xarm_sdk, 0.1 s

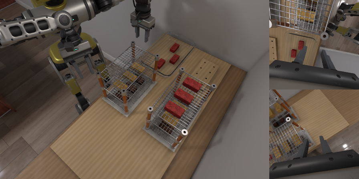R 385 -42 298, 51 -4 -86, -6 -100 1, 36. L 297 299 255, 1 -2 -100, -95 -30 -1, 46. Base. Camera 840 -101 828, -44 28 -85, 56 83 -1
right.set_servo_cartesian([385.1, -42.2, 297.5, 179.3, -30.6, -3.1])
right.set_gripper_position(278)
left.set_servo_cartesian([296.7, 299.5, 255.0, -179.6, -1.2, -72.7])
left.set_gripper_position(358)
base.move(0.0, 0.0, 0.0)

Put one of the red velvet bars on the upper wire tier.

right.set_servo_cartesian([394.4, -87.9, 299.5, 179.3, -30.6, -3.1])
right.set_gripper_position(587)
left.set_servo_cartesian([297.9, 342.7, 228.0, -179.5, -0.9, -72.8])
